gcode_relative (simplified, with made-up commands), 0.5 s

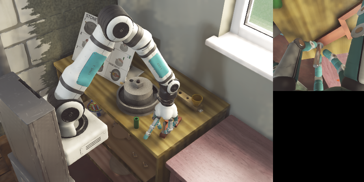R 449 -157 48, -9 -4 -99, 26 -96 1, 24, tips 0 -20 147, 112 -37 130, 11 16 146, -12 16 146, -113 -36 129. Base. Camera -381 -832 1199, 53 54 -66, 72 -70 0

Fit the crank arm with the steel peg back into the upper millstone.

G91 G1 X0.3 Y0.5 Z-7.2 A-1.1 B0.2 C0.9 S23.9
